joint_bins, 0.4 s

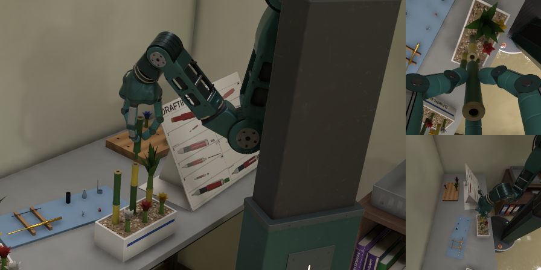R joints -67 1 138 -30 -107 -149, 239 245 290, 0 0 -100, -94 -33 0, 13, tips 0 -16 151, 13 8 152, -12 7 151. Torso joints 833. Base. Camera -1099 755 988, 80 -41 -43, -41 -91 10

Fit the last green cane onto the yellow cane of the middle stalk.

128 122 122 130 138 134 0 128 128 128 129 128 128 128 128 128 128 128 128 128
